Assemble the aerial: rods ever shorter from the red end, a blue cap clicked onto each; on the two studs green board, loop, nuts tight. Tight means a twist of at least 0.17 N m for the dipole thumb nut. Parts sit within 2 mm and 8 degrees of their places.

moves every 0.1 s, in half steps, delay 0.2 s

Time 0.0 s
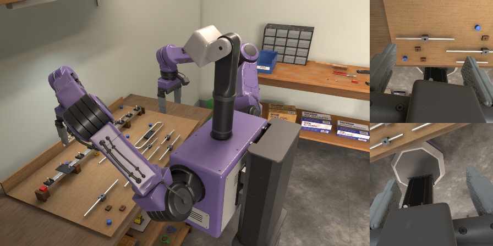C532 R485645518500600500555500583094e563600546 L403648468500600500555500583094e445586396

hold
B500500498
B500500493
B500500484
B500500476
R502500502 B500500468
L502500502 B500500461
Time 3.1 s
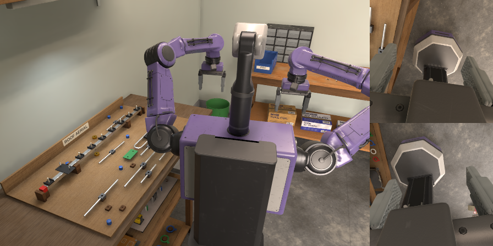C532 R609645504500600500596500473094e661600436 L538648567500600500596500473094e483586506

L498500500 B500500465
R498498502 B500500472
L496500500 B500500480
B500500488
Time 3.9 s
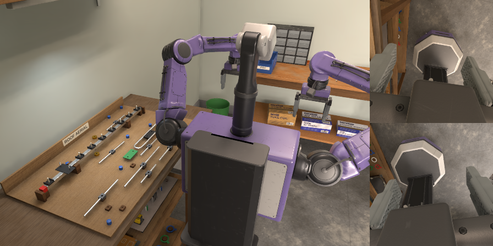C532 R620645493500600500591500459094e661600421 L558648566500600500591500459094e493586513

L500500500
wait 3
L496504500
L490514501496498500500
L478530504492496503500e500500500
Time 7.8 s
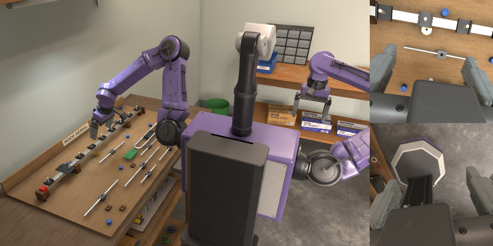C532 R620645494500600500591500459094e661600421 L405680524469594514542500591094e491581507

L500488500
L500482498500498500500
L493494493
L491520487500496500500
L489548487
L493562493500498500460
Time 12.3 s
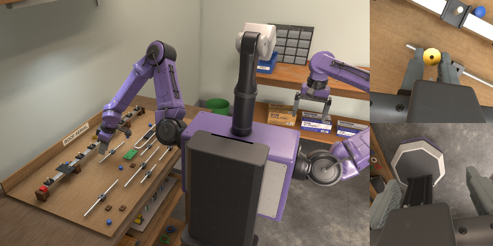C532 R620645494500600500591500459094e661600421 L407702518466594504510500599023e483589516

L547500480500454500500
L545500480500456500500
L543500481500460500500
L535502483500468500500
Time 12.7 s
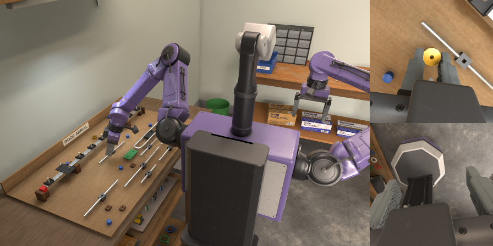C532 R620645494500600500591500459094e661600421 L414702515466594494483500599023e496594521

L525502488500476500500
L515500493500484498500
Le515512507
hold
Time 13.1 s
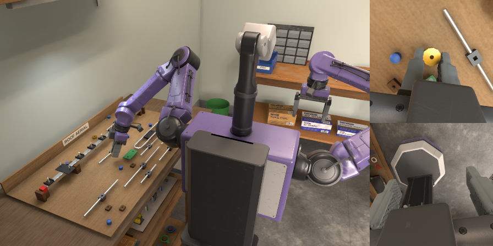C532 R620645494500600500591500460094e661600421 L420702512467594488466500594023e503597522

hold
hold
hold
L500506500
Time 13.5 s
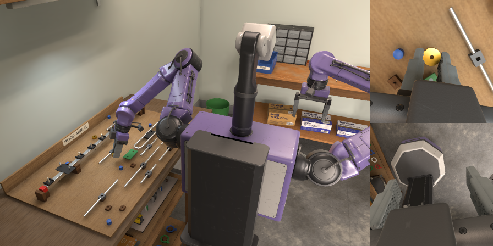C532 R620645494500600500591500460094e661600421 L421702512469594488463500593023e504598523

L500514500
L500526500
L500534500
L500538500
L500538502
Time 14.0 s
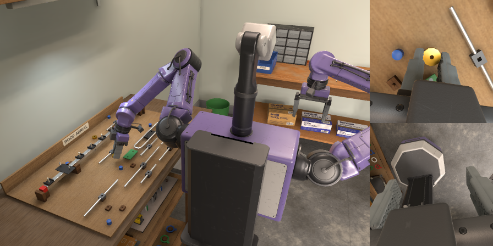C532 R620645494500600500591500460094e661600421 L421705512469594488463500593023e501599524

L500530502
L500520500
L500510500
hold
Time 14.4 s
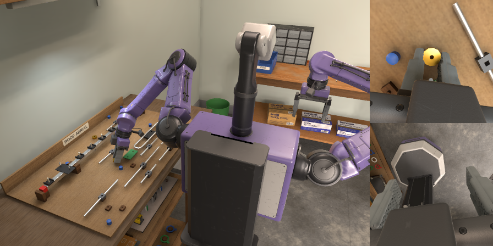C532 R620645494500600500591500460094e661600421 L421711512469594487463500593023e497600525

hold
hold
L500500500500500500512
hold
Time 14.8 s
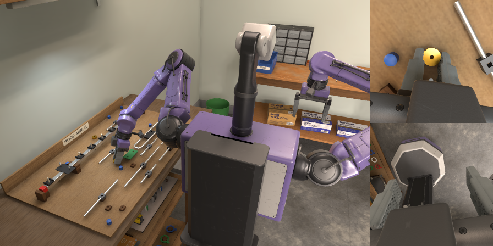C532 R620645494500600500591500459094e661600421 L421712512468594488463500593023e496600525

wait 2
L500492500
L500478502500498500500
L497464508502490496500
L491452517505480492500
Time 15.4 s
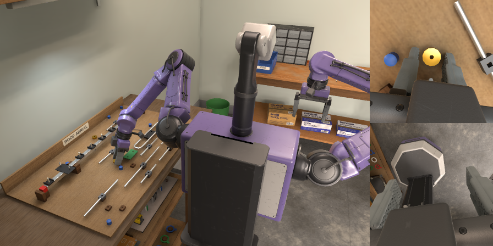C532 R620645494500600500591500460094e661600421 L421711512469594488464500593035e497600525

L488454525507470487500
L484464531509462485500
L483480533509458483500
L483490533511458483500
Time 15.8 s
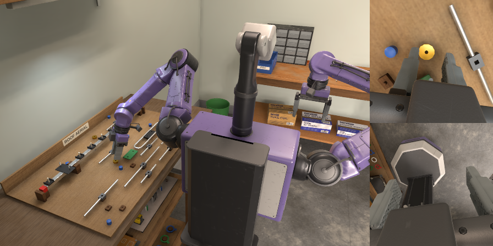C532 R620645494500600500591500460094e661600421 L420704515475596487453499588035e499600525

L483496535511458485500e457508509
L483500537513458485500e456506508
L483504537515458487500
L481506538515458487500
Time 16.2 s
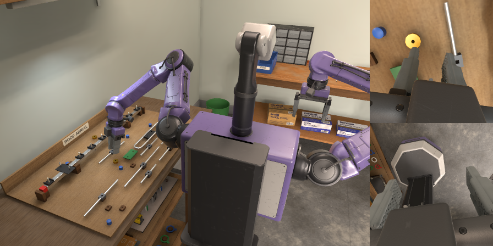C532 R620645494500600500591500460094e661600421 L417702521487598488432500574035e492601526

L483506537515460489500
L483506535515462491500
L486504529513470493500
L490504521510478495500
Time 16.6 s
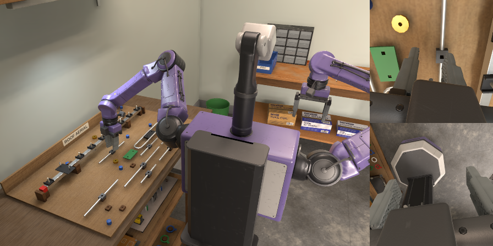C532 R620645494500600500591500460094e661600421 L414703528497600494417500555035e484601526

L493502513506486498500
hold
L500500504502498500500
hold
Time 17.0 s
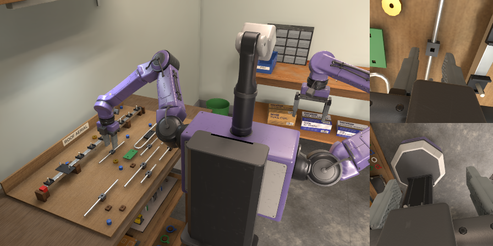C532 R620645494500600500591500459094e661600421 L412704531500600499410500544035e481601526

hold
hold
L498510498
L498522498
L498536498
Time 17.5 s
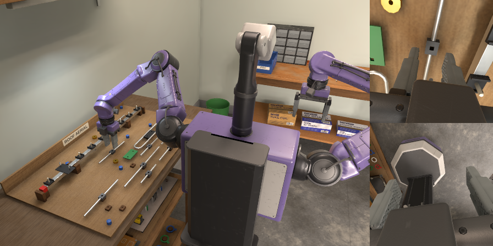C532 R620645494500600500591500460094e661600421 L412704531500600500410500544035e480601526

L498544500e485522513
L500538500e489520511
L500526500e493516509
hold
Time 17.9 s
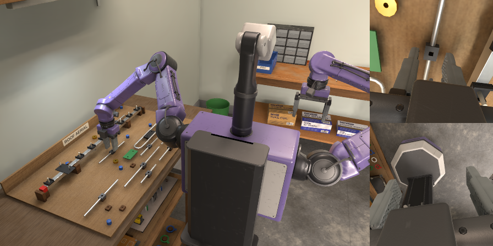C532 R620645494500600500591500460094e661600421 L412710531500600500410500544035e478604528

L500504498
hold
hold
L500500500
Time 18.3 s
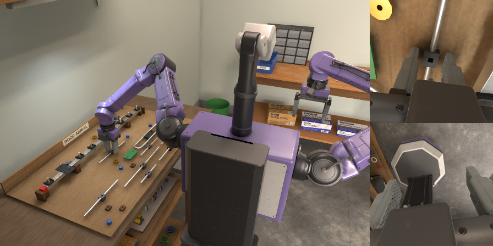C532 R620645494500600500591500459094e661600421 L412712531500600500410500544035e477605528

hold
L500500500500502500465
hold
hold
hold
